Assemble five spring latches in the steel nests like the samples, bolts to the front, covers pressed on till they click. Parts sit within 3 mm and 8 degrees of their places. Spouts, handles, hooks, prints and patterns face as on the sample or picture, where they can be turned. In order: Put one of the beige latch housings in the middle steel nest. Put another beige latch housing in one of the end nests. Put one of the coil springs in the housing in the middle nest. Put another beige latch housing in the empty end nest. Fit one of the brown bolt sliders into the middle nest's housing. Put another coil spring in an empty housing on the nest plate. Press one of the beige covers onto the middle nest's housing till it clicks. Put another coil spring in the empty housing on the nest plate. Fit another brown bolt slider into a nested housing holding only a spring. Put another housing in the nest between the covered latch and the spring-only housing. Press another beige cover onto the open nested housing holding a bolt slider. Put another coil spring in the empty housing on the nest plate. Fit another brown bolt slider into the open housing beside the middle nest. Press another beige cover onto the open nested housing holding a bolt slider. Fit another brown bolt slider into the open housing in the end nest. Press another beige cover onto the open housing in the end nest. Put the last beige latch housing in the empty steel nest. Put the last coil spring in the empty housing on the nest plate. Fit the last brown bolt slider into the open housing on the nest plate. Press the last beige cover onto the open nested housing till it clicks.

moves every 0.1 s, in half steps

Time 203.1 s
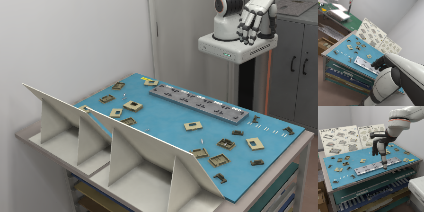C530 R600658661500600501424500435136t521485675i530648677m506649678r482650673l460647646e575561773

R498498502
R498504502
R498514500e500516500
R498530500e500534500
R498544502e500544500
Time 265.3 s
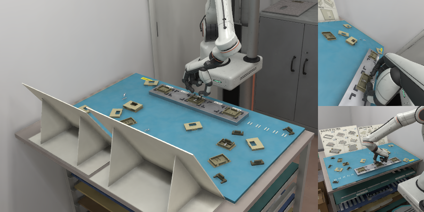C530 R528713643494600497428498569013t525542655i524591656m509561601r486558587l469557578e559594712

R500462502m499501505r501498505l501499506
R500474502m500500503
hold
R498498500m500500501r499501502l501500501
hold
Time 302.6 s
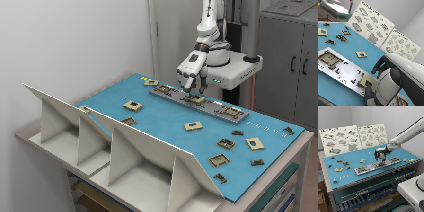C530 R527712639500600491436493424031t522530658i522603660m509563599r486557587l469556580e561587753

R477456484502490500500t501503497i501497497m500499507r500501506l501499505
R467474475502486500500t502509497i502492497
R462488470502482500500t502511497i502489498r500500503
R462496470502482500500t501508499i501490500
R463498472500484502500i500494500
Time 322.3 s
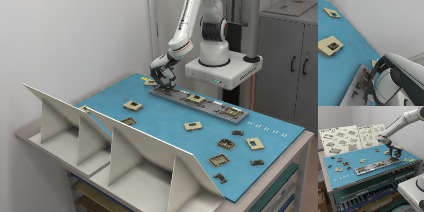C530 R493716673510598516428496569007t525546655i526585657m509564589r486561579l469559572e548592719

R508502509473500523500
R506504509477500518500
R503502506486500511500
R503500504495500505500
hold
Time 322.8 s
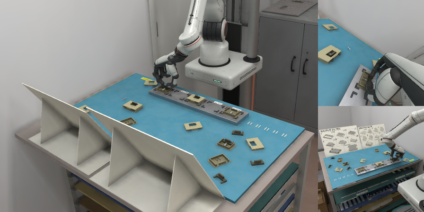C530 R494717673495600499428497570007t525546654i526585657m509564589r486561579l469559572e553589729

hold
hold
R498500502
R499500504t500506498i500495498
R499500504t500502499i500498499
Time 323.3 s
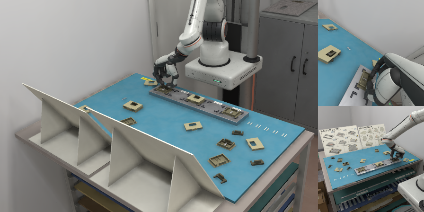C530 R494717673496600499428497570007t525546654i525585657m509564589r486561579l469559572e553589729

Rt500499500i500501500
R498498502t500498500
R500496502t500497500i500503500
Rt500496500i499506500m500499504r500499502l500499502
R500496500m500498509r500500505l501496504
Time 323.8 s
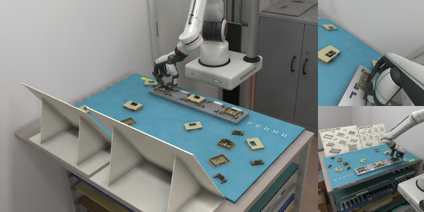C530 R494717674496600500428497570010t524544655i525587657m509564589r486561579l469559572e553589730

R498488500t500499500m500498510r500499506l501498507
R498482498t500499500i500501500m500500509r500495507l501499504
R489482484500502500500t499494500i499506500m500500507r500496506l501500503
R478484465500506500500t499489502i499511501r500499506l501500502
R459492436502508498500t499491502i499509501r500501505l500500502
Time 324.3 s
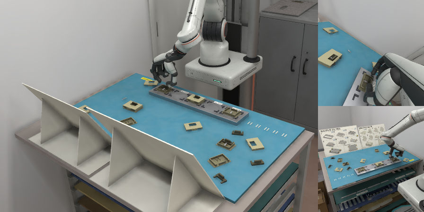C530 R491713670495600499430497571022t523536655i524598657m509561604r486557590l470556580e552589728

R444500410502510498500m500500501r500500503l500500502
R435506392502514500500l500500502
R432506390500514500500l501500503
R432504390498514498500
R435504395498514498500
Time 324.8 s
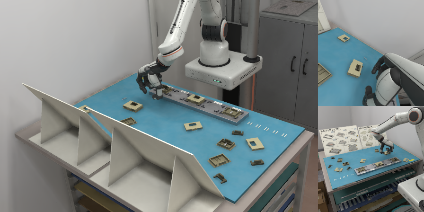C530 R474714642498600502439497579030t523531656i523602658m509561605r486557594l470556584e539602700

R441506407498512500500l500500501
R447506418498508500500
R452504423496508501500
R456510431496508501500
R461516440498506500500
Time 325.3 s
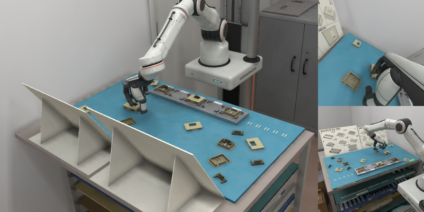C530 R461716620499600503447497585030t523531656i523602658m509561605r486557594l470556585e527625680

R467514449498506500500
R478510465
R487506482
R495500493496500503500
hold
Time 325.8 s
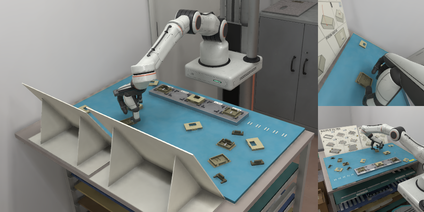C530 R454719610499600503451497587030t523531656i523602658m509561605r486557594l470556585e523640673

hold
R500498502500500500500
hold
hold
R496502501
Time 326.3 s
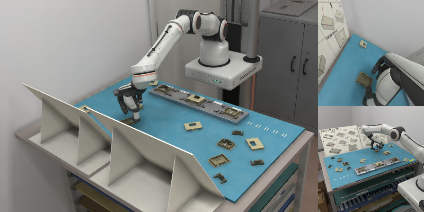C530 R455719610499600503451497587030t523531656i523602658m509561605r486557594l470556585e523640673

R494506499
R491516497
R491524495
R494522499
R498516500t500503498i500497499
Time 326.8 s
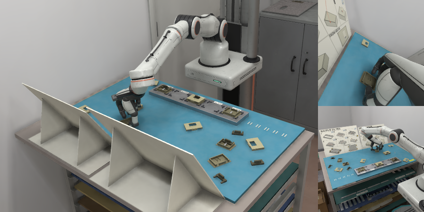C530 R453724609499600503451497587030t523531656i523602658m509561605r486557594l470556585e522645671

R500508502t501508498i501492499
R500508502t500505500i500497500
R498506502t501504499i501497499m500500499r500500499l500500499
Rt501505498i501495498m500500496r500500496l501500496
R501504504m500500495
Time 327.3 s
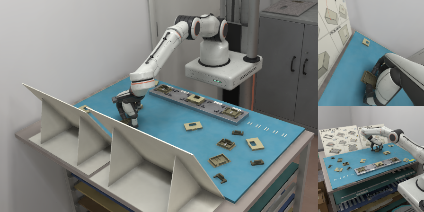C530 R452726609499600503451497587022t523536655i524597656m509561604r486557593l470556584e521645671

Rm500500495r500500496l501501496
Rm500500495r500500496l501501496
Rm500500496r500500496
R500500502m500500496r499501496l500501497
R500496502m500500496r499501496l500501497
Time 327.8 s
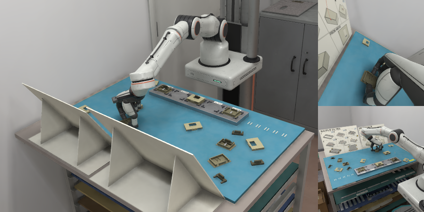C530 R452726609499600503451497587022t524536654i524597656m509562595r486557585l470557577e521645671

R501484504m500500496r500501496l500501497
R505462505500496500500m500501496r500501497l500501497
R513442506500492500500
R532446507500480500500m500502498r499502498l500501498
R549460512500470500500
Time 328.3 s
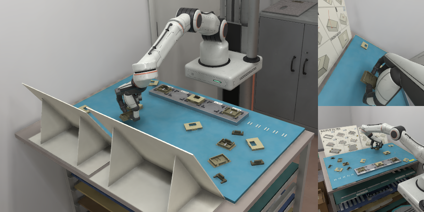C530 R456717609499600502444497583023t524536655i524597656m509563590r486558581l469559573e525635675

R561472514500464500500
R569484514500458500500r500502499
R576494517500452500500
R585496520500446500500
R597496522500440500500
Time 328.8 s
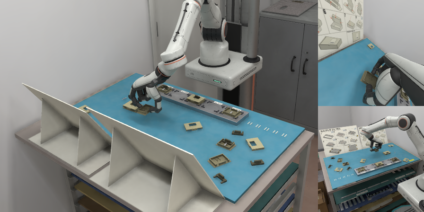C530 R475713613498600501415497552023t524536655i524597656m509564589r486561579l469559572e540610689

R603498523500436500500
R606498524500436500500
R601498523500436500500
R601498523500436498500
R601498523500436498500
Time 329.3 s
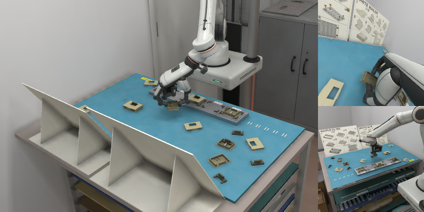C530 R501713617496600500400496499023t524536655i524597656m509564589r486561579l469559572e553594711

R603498523500436498500
R601498523500436498500
R599498522500436498500
R591498519500440498500
R578500517500450498500
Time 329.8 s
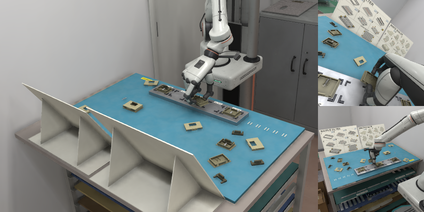C530 R531713623497600498422496438023t524536655i524597656m509564589r486561579l469559572e559588732

R553504513502464498500
R527512505501480496500
R508516501
R500516500500500498500
R496510501
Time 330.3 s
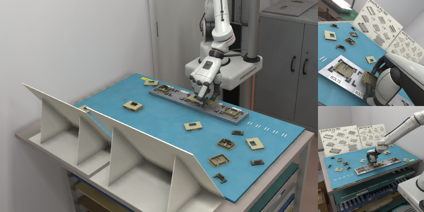C530 R539716624498600498434497425023t524536655i524597656m509564589r486561579l469559572e559588735

hold
R498500502
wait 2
R500500502
R504502501
R511506504498500498500
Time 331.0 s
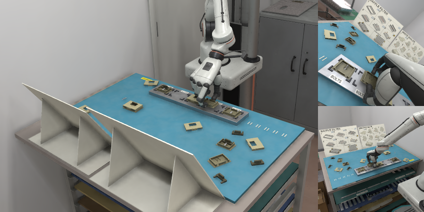C530 R540717624498600498434497425023t524536655i524597656m509564589r486561579l469559572e559588734

R517512505
R515514504498500498500
R508512501
R504508501
R500506502
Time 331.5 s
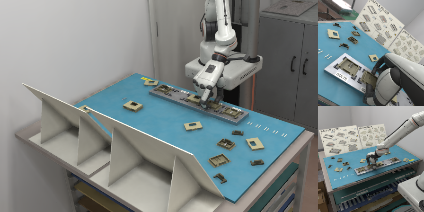C530 R543720625499600497434497425023t524536655i524597656m509564589r486561579l469559572e560588732

R498504502
R498502502
hold
hold
Rt500504499i501497499
Rt500501500i500499500
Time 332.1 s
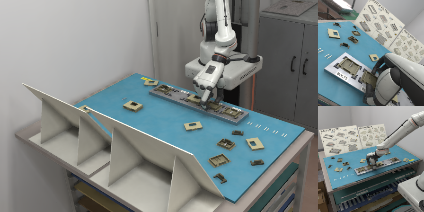C530 R543721625499600497434497425023t524536655i524597656m509564589r486561579l469559572e560588732

R500498502t500499500i500501500
R500494502t500498500i500502500
R498488502t500497500i500502500
R498482502t500497500i500503500
R500470500i499502500m500499506r500500504l501498505
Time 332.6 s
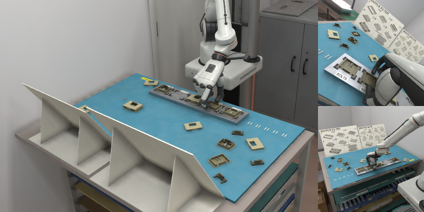C530 R543719625499600497434497425028t524533655i524600657m509564589r486561579l469559572e560588733

R505460493500502500500m500499508r500498505l500498504
R514466473500508500500t497497505i498503505m500500508r500497510l501497508
R524480451500516500500m500500508l500499505
R537492423502524500500t498498504m500499507r500500505l500500504
R548494400502528500500m500499505r500500503l500500502
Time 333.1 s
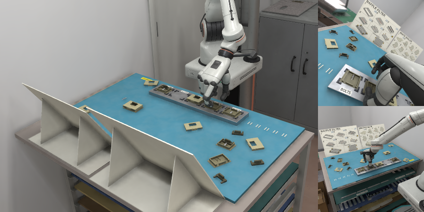C530 R547712617499600497427497431033t521529659i522604661m509563601r486558590l469556580e561589726

R554496389500532500500r500500503l501500502
R554496391500532500500t501500500l501500502
R551496398500530500500m500500501r500499502l501500502
R548496402498528500500
R544498411498526500500l500499501
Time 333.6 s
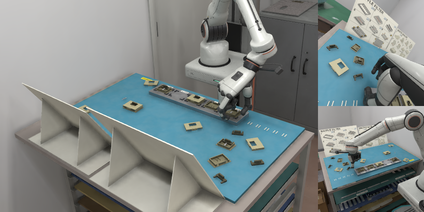C530 R562712585498600499409497458032t522529660i522604662m509562605r486557594l470556584e571603696

R539500418498524500500
R536502425498522498500
R535510431498518498500
R530518438498516500500
R525522445498516500500
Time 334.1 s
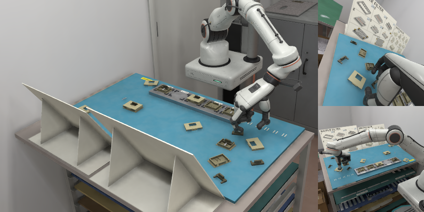C530 R572715565497600500403497478032t522529660i522604662m509562605r486557594l470555584e579626675

R518516460498512498500
R508510478
hold
R500498498498500500500
hold
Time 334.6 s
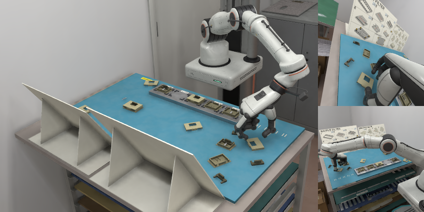C530 R575718559497600500401497484032t522529660i522604662m509562605r486557594l470555584e581638668

R500498502
hold
hold
R499496504
hold
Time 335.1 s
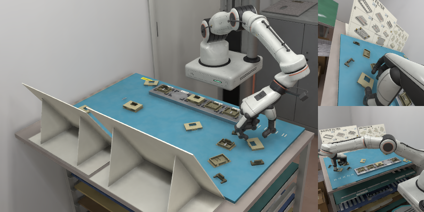C530 R575718559497600500401497483032t522529660i522604662m509562605r486557594l470555584e581638669

hold
hold
R500500500
R499506496
R499516494
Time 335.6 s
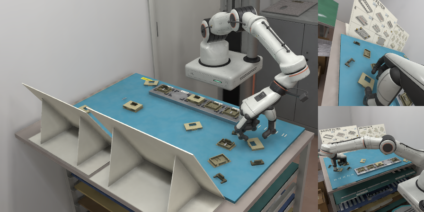C530 R575719558497600500401497483032t522529660i522604662m509562605r486557594l470555584e581639668

R499522494
R501518496
R500512500
R500506502
R499504504t501502495i501498495
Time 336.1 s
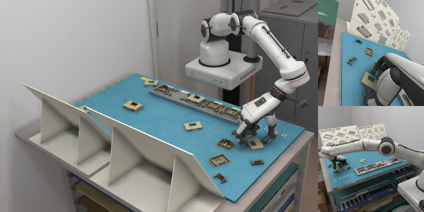C530 R575724557497600500401497484032t522529660i522604661m509562605r486557594l470555584e582642666

R500506502t502508495i502492495
R500508502t501506498i500500501
R500508502t500501501i500500501m500500498r500501498l501500499
R499504504t499495503i500503500m499500500r500501500l501500500
R499504504t499498502i500499499m500500499r500500499
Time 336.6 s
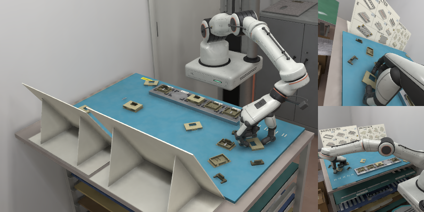C530 R575725557497600499401497483027t524533657i523601658m509562605r486557593l470555584e582643666

Rt499500501i500497499m500500496r500500496l500501497
R501504504t499502499i500496497l501500496
Rt500501499i501498498m500500495r500500496l501501496
Rt501503497i501497498m500500496r500500496l501501496
Rm500500496r499500496
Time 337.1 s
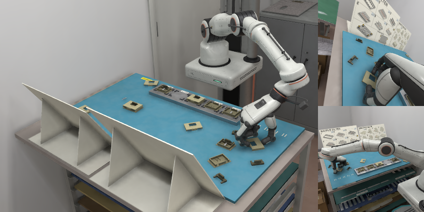C530 R575726557497600500401497483025t524534655i524598656m509562598r486557587l470557578e582643666

Rt500503498m500500496r499501496l500501497
Rt500504499i500496500m500501496
Rr500502498l500501498
hold
Rr500502499
hold
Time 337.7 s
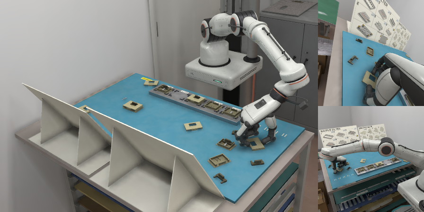C530 R575726557497600499401497483025t524534655i524598656m509563593r486559583l470558575e582643666

R499494504
R499484504
R497460507500504498500
R491438516500508498500t501506498i501495498m500500499r500500499
R476434537500520500500m500501498r499501498l500501498
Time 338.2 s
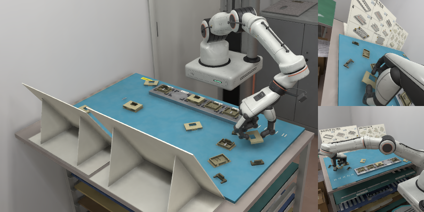C530 R574718558498600499401498486025t524534655i524598657m509563593r486560583l470558575e581640668

R460444562500536500500
R445466581502548500500m500501498r500501497
R435484594502558500500
R432498601502562500500
R430500603504562501500
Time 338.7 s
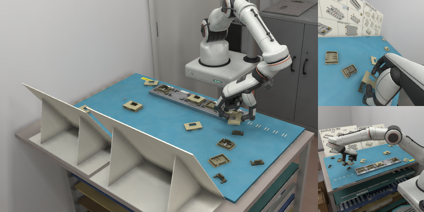C530 R558711582498600499407499536025t524534655i524598657m509564590r486561580l469559573e574625674

R429500604506562501500
R430500603504562499500
R430500603504562499500
R430498601504562501500
R430500601506562501500
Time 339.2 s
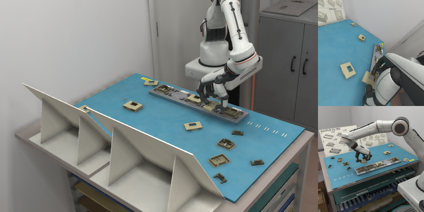C530 R539710609498600500442499581025t524535655i524598657m509564590r486561580l469559573e563614682

R430500603506562499500
R432500603504562499500
R432498601504562499500
R430500603504562499500
R429500604504564499500
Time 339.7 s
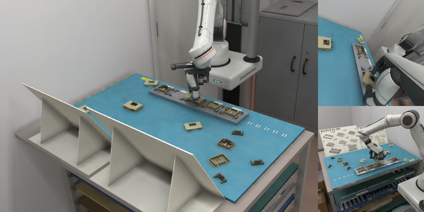C530 R521711636500600502496498600025t524535655i524598657m509564590r486561580l469559573e549605693

R429500604504564499500t500505499i501494498m500500499l500500499
R428498602502562500500
R430498601502562500500
R434498599502560500500
R439500592502554500500
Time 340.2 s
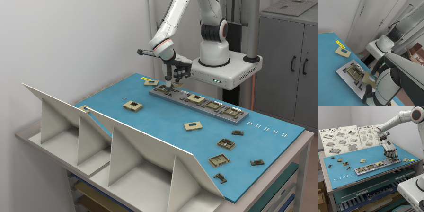C530 R503711663502600501552498586025t524534655i524598657m509564589r486561579l469559572e538599707

R450500576502542500500
R469508546502526500500
R486516523502514500500
R495518509
R499514504502500502500
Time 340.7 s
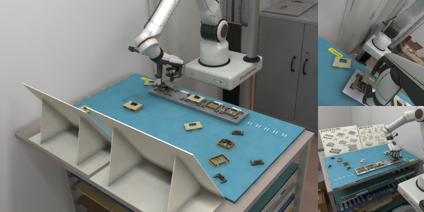C530 R497714672503600502566497575025t524534655i524598657m509564589r486561579l469559572e533598712

R500508502
hold
hold
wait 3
R502500500
hold
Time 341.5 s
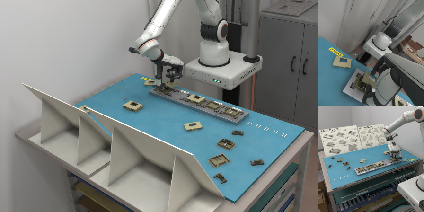C530 R497715671502600502566497575025t524534655i524598657m509564589r486561579l469559572e532598711

hold
hold
R496498503t500510497i502491496m500499502r499500501l501500502
R490500502502500502500t500515496i502485494r499500502
R482502499505500503500t501518495i503483493m500500501r500500501l501500501
R477504498505500505500t501518494m500500499r500500499
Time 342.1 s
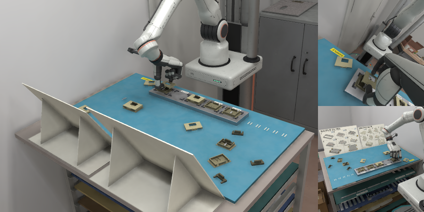C530 R495715671501600504566496575025t524534656i524598657m509563591r485561581l469559574e531599710

R481510497r500501498l500500499
R488516500503498504500m500500499
R494514501
R498510502
R502506502
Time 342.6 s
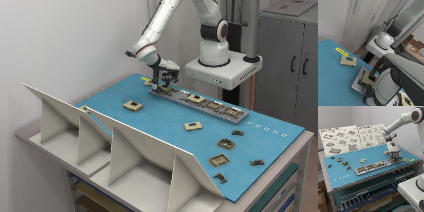C530 R491719671499600507566496575025t524535656i525598657m509564590r486561580l468559573e529602707

R502504502
hold
R500504502
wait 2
Rt501509497i501491497
R501500504t500501500i500499500
Rt500499500i500501500
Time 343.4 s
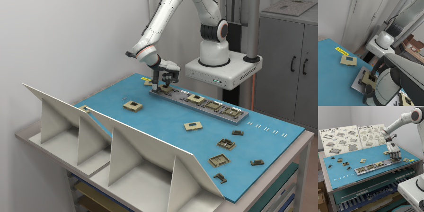C530 R491719671498600507566496575025t524534656i525597657m509564590r486561580l468559573e529602707

R501498504t500498500i500502500
R500494502t500497500i500503500
R500492502t500497501i500503501
R500486502t499496503i499504503m500499502r500499502l500499502
R500482502t499498503m500499508r500500505l500500504
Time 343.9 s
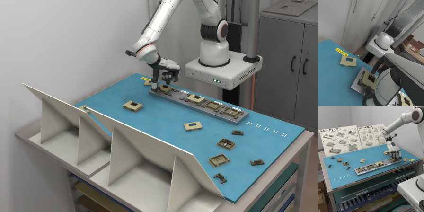C530 R491717671498600506566496575032t523529658i524603659m509563591r486561581l468559574e530601708

R496474501500494500500i498501502m500499508r500497508l501499505
R488472500500484500500t500505496i499497497m500499512r500497512l502497510
R473482498498468500500t501507496i500495497r500497509
R459496497498452500500
R449504497500440500500t500502499i500496499
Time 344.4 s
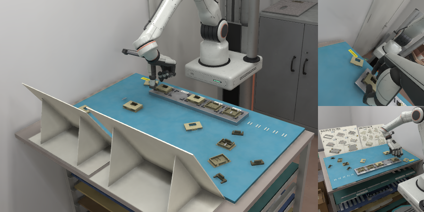C530 R484713670498600504541497591023t524536655i523599657m509561605r486557594l470555585e531600708

R444504495500434500500i501495500
R442504496498434500500t500501500
R442504496498434500500t500502500i500499500
R440502496498432500500t501506499i501496498m500500498r500501497l500500498
R440502496498432500500t501500500i500499500m500500501r500501500l501500500
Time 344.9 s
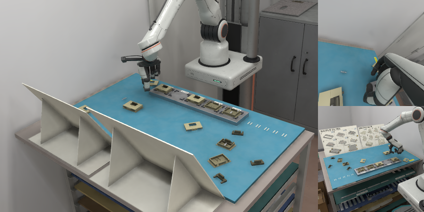C530 R468714668499600501479499598016t524539654i525593656m509561604r486557592l470556584e533599709

R440502496498432500500t500502499i500496499m500500499r500500499l501500499
R442506496498432502500t500500501i499502501m500500501r500500501l500500501
R442510496498432502500
R444514495500436500500r500500501l500500501
R451518496500444500500
